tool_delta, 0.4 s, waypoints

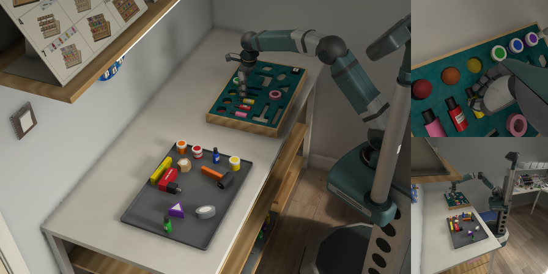R 80 1265 1695, -6 84 -55, -5 54 84, 18, tips 15 30 124, 21 63 125, 4 64 125. Base. Camera 1338, -4 66 75, 100 6 0

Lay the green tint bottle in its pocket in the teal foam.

R515458485496501494512t500494500i500506500m500506500
